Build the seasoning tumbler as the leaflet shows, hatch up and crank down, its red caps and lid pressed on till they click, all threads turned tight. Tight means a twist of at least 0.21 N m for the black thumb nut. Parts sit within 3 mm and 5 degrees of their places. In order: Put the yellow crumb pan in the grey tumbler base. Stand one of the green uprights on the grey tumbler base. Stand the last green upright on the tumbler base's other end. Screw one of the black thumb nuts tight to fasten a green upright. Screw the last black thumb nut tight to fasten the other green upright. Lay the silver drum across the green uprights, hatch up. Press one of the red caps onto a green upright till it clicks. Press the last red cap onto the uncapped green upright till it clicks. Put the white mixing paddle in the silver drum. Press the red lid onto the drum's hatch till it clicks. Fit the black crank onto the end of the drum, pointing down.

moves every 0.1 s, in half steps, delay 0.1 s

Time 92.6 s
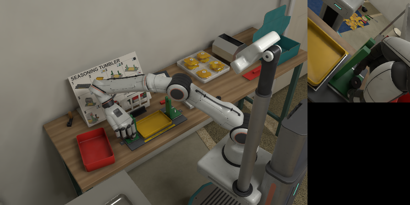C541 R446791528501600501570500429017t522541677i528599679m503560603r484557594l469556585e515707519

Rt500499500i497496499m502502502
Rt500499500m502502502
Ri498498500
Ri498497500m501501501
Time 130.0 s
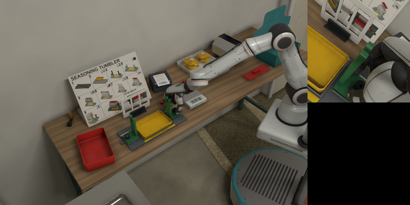C541 R509791572492599492430500571015t523542676i530596678m501560604r485557594l470556584e632676557

R501502496t498498500
Rt498497500
Rr499500500
hold
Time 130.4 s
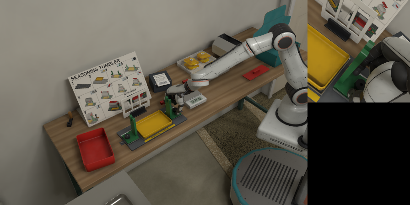C541 R509791572492599492430500571017t521539676i530596678m501560604r484557594l469556584e632676557

hold
Rr499500500
hold
hold
Rr500501500
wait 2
R509500491
R518500484
R523498491
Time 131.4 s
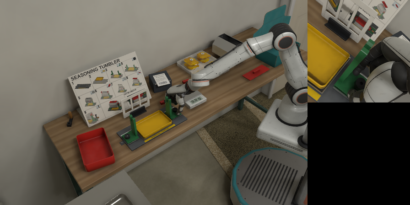C541 R510791571492599491430500571017t521539676i530596678m501560604r484557594l469556584e633676557

R521500509
R523502519
R530502516i498495499
R509502521i497492498
